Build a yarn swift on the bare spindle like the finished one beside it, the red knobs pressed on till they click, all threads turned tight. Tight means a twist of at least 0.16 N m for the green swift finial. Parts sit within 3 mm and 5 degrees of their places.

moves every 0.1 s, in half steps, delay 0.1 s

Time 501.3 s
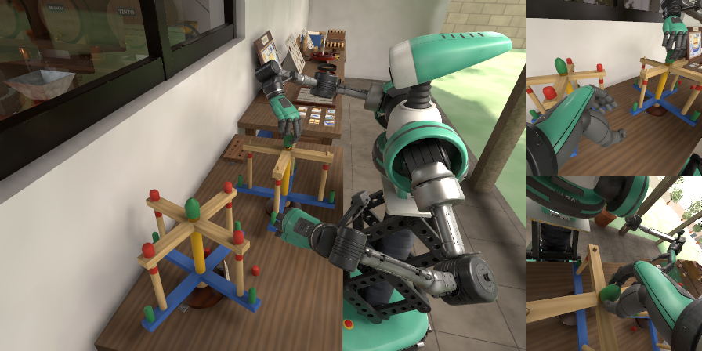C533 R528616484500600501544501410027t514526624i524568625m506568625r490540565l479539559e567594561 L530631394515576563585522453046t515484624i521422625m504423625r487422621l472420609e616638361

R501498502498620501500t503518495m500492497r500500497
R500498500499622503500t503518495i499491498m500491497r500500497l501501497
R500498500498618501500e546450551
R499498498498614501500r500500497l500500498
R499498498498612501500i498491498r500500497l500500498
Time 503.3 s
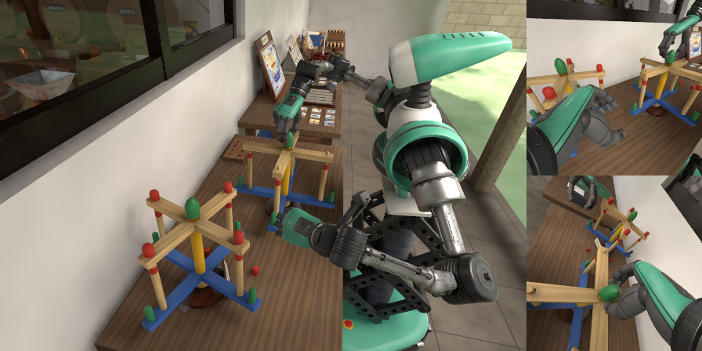C533 R528616484500600501455501411035t515521624i524572625m507572625r490540559l478540553e576589575 L530631394515576563585522453046t515484624i521422625m504423625r487422621l472420609e617638361

R500500500499380498500m500501500r500499503l501500503
R499500498499378498500r500500502l500500502
R501500497499384498500t501505500i500497500m500496500r500500504l500500503e457500409
R502500499499406498500t501506500i500496500
R502498499500434500500i500496500m500495500
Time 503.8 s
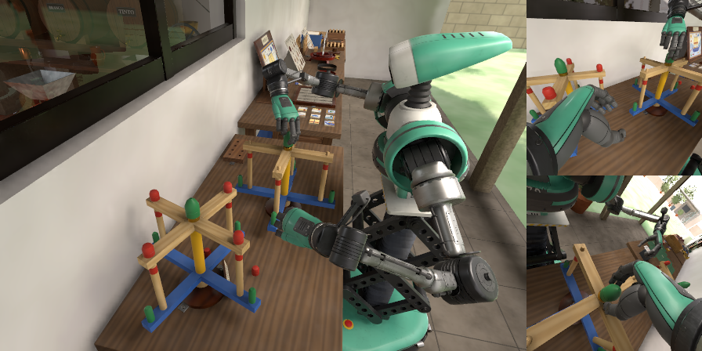C533 R528615483500600500560500420030t515524625i524570625m506569625r490540565l478539559e565594556 L530631394515576563585522453046t515484624i521422625m504423625r487422621l472420609e617638361

R503500501500466500500t500502500i499500500m500499500
R501500502t500509498i499497499m500497499r500501499l500500499
Rt500516496i499494499m500495498r500500497l501500497
Rt501519494i499492498m499492497
R500498500501508502500t501517495r500500497
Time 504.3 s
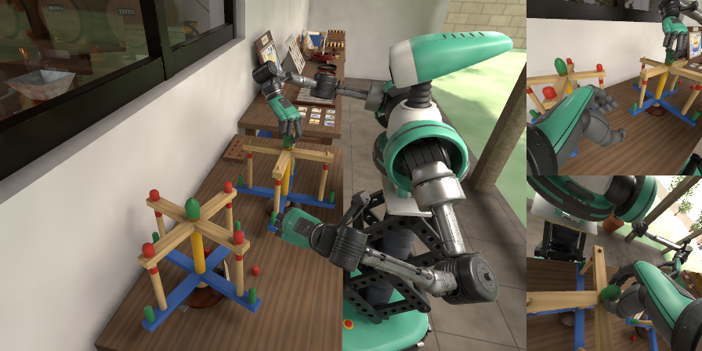C533 R528616484500600499571500430027t515526624i523568625m506568625r490540564l479539557e564594552 L530631394515576563585522453046t515484624i521422625m504423625r487422621l472420609e617638361

R499498498503528501500t501518495i499491498m500490497r500500497l501501498
R499498498501556502500l501501498e519498554
R500498500501588502500t501514497i499493499m500492498r500500497l500500498
R500498500501612502500t500513497i499494499m500494498r500500497l500500498e544490593
R498498501498622501500t500515496i499493498m500492497l500500498e553472589
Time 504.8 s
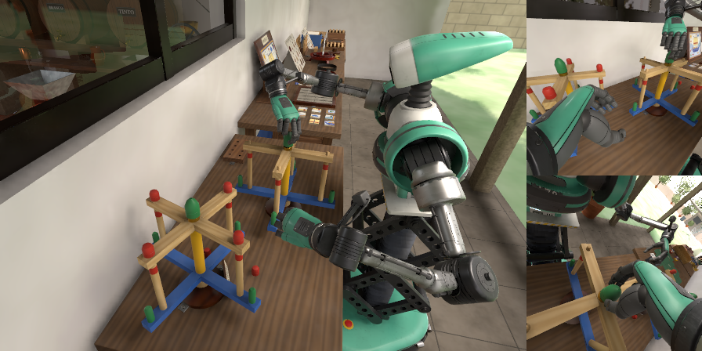C533 R528616483500600502520502402026t515526625i524568625m506568625r490540559l479540554e570593566 L530631394515576563585522453046t515484624i521422625m504423625r487422621l472420609e617638361

R498498501498622501500t501518495i499492498r500501498l500501498
R497498499499616503500t501519495m499491497
R497498499499612503500m499491497r499501499l500501499
R497498499498612501500r499501499l500501499e522432498
R497498499498612501500
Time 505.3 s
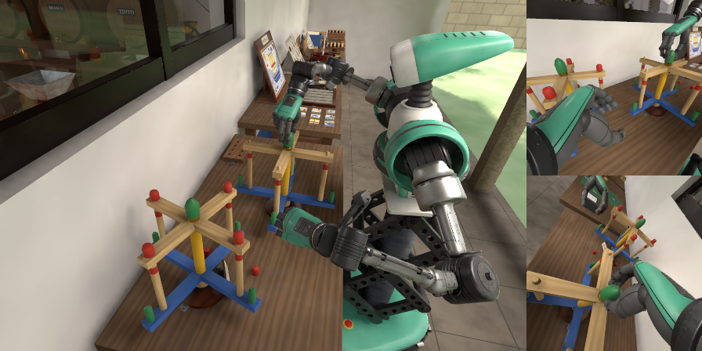C533 R528616483500600501433501426026t515526625i524568625m506567625r490541557l479541552e580580576 L531631394515576563585522453046t515484624i521422625m504423625r487422621l472420609e617638361

R497498499498616501500
R499498498501618502500t500518495m500492497r500501499e485432427
R497498499501602502500
R497498499501578502500t501515496i499494499m500494498
R498498501500528500500t501506498i500498499m500497499
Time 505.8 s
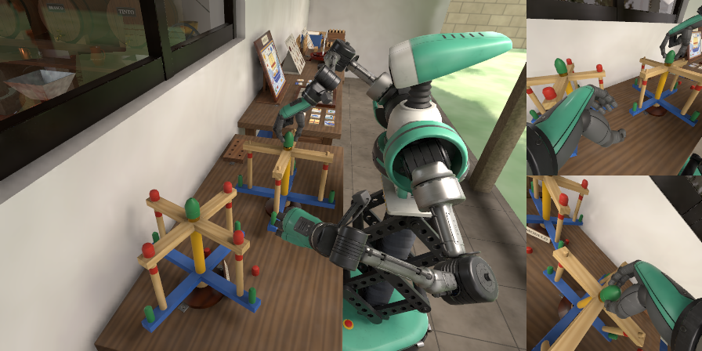C533 R528616483500600501401500511026t514526625i524567625m506567625r490542556l478541551e577566562 L531631394515576563585522453046t515484624i521422625m504423625r487422621l472420609e616638361

R498498501502476499500t501500500i500501500m499500500r500499500e506506517
R498498501501428497500t501499500i500502500m500501500
R498498501501396497500t500499500i500503500m500502500
R499500503499384498500t500499500i500503500m500503500e514566571
R499502503500386500500t500498500i500504500m500504500
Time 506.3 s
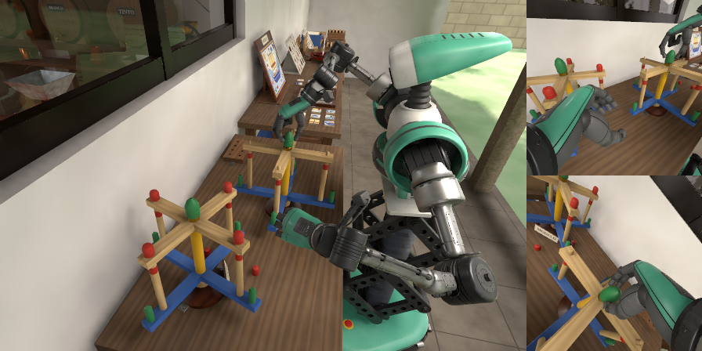C533 R528616483500600502406501466031t515522625i524569625m506569625r490541556l478541551e580575573 L530631394515576563585522453046t515484624i521422625m504423625r487422621l472420609e616638361

R500500500499388498500t500498500i500502500m500503500
R500502500499388498500m500501500e477580505
R498500501499386498500r500499502l500500502
R500502500499382498500r500499506l500499503
R502500499499378498500m501500500r500499505l501498506
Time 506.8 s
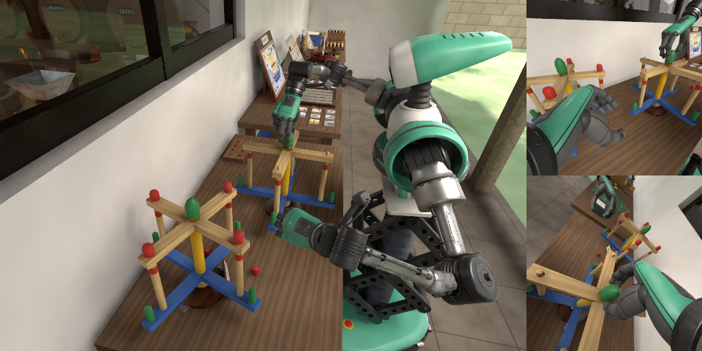C533 R528616484499600502478501402036t515521625i524572625m506572625r490540557l478541552e574592572 L530631394515576563585522453046t515484624i521422625m504423625r487422621l472420609e617638361

R502502499499376498500i500501500
R502500499499388498500t500506499i500496500m501495500r500500505l501499505e457500409
R502500499501410497500m500495500
R500498500502452499500t500506500m500495500
R500500500502506499500t500501500i499500500m500499499
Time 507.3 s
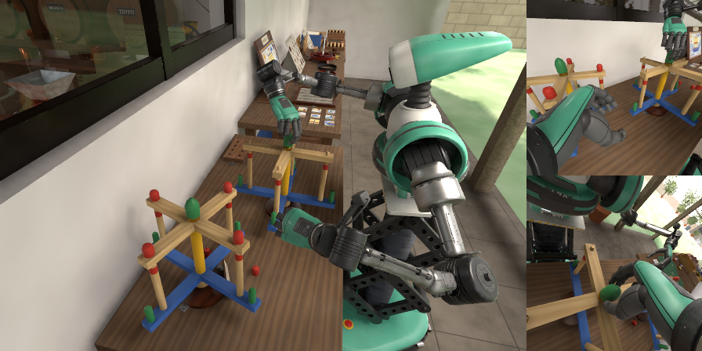C533 R528616483500600500567500426029t516524624i524569625m507568626r490540566l479539559e564594553 L530631394515576563585522453046t515484624i521422625m504423625r487422621l472420609e617638361

R501500502501556502500t500509498i499497499m500497498r500501499l500500499e519498554
R502500503501594502500t501516496i499494499m499494498r500500497l500500497
R502498503501614502500t501514497e548484595
R500498500498622501500t502513496i499493498m500493498r500500497
R500498500499622503500t503514496i499492498m500492497r500500497l501501498
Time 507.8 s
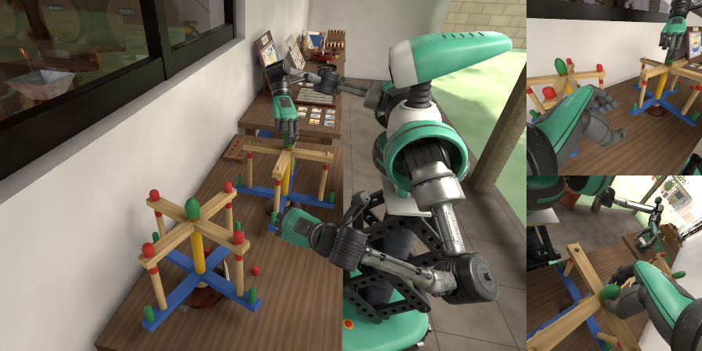C533 R528616484500600502494502400026t514527624i524569625m506568625r490540563l479539557e573591571 L530631394515576563585522453046t515484624i521422625m504423625r487422621l472420609e616638361

R500498500499618503500t503516496l501501498e543444542
R501498497499612503500r500500497l501501498
R501496497497610502500r500500497l500500498
R501496497497612502500e509428473
R500498496498616501500r500501498l500500498
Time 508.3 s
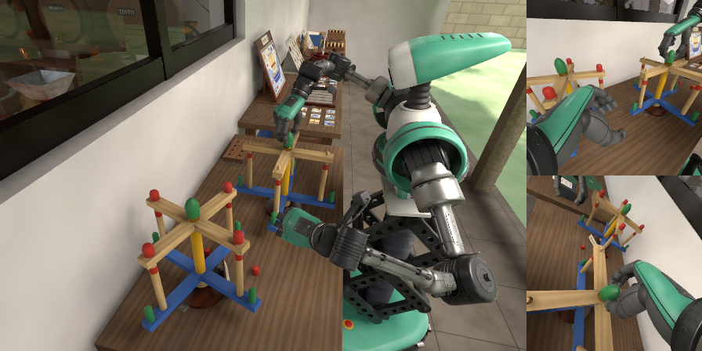C533 R528616484500600501417501444026t514526624i524568625m506567625r490540559l479540554e580576575 L530631394515576563585522453046t515484624i521422625m504423625r487422621l472420609e616638361

R500498496501616502500
R498498497501598502500e483448423
R498496497501568502500t503513497i499495499m500495499r500501499
R499496498500516500500t502504499i500498500m500498500r500499500
R497498499502466499500t501500500i500501500m500501500
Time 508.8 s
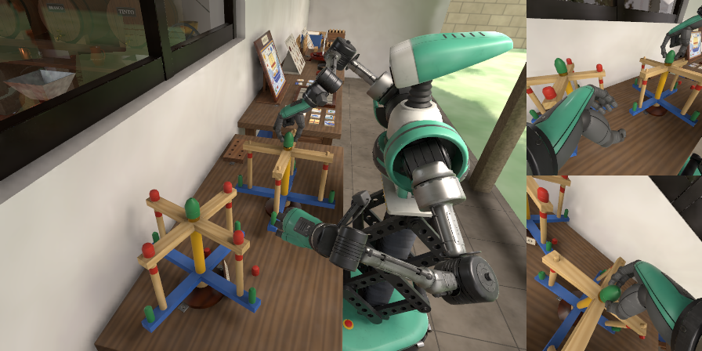C533 R528616484500600501402499518027t513525624i524568625m506567625r491541557l479540552e577565561 L530631394515576563585522453046t515484624i521422625m504423625r487422621l472420609e617638361

R497498499501420497500t501499500i500502500r500499501
R500500500501394497500t500499500i500503500m500502500e517554572
R499500503499386498500t499499500i500503500m500502500
R499500503500386500500m500503500
R498498501500386500500t499499500
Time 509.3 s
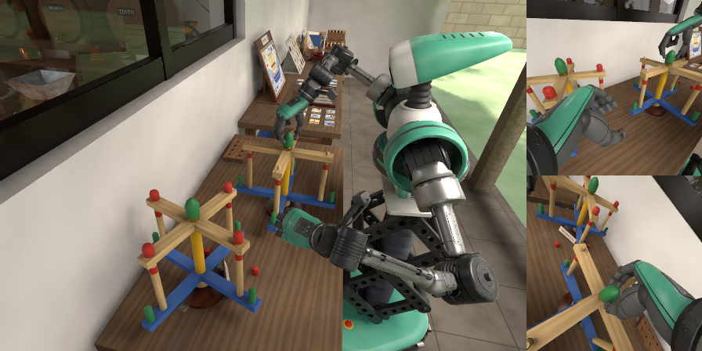C533 R528616483500600501417501445032t514522625i524570625m506569625r491540558l479540552e580578576 L530631394515576563585522453046t515484624i521422625m504423625r487422621l472420609e616638361

R500500500499388498500t500499500r500500501l500500501e472580496
R500502500498386497500i500501500m500501500r500500503l500498502
R500502500498382497500t501499500r500499504l500499505
R500500500499378498500
R502500499499378498500t501502500r499500505l500500505e451512410
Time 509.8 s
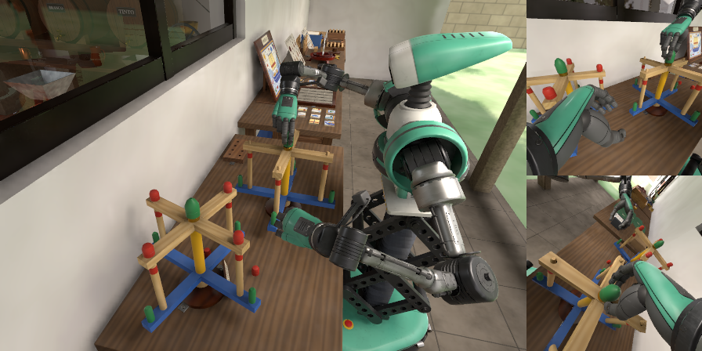C533 R528616484500600501515501401035t514521625i524572625m506572625r491539562l479539556e570595568 L530631394515576563585522453046t515484624i521422625m504423625r487422621l472420609e617638361

R502500499499392498500t501506500i500496500m500496500r499501504
R502498499500416500500e470488422
R502500499502448499500m500496500
R503500501503476501500t500502499i499500500m501500500
R501500502t500509497i499497499m500498499r500500499l501500499
